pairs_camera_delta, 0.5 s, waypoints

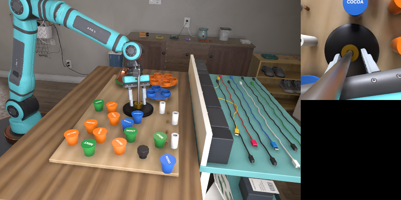R -56 12 964, 7 99 14, -94 11 -31, 48. Camera 492, 4 -89 -45

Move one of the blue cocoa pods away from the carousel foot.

position x=+2 y=-155 z=-91 rotation rx=+0.0 ry=+0.0 rz=-0.1 grip=+11
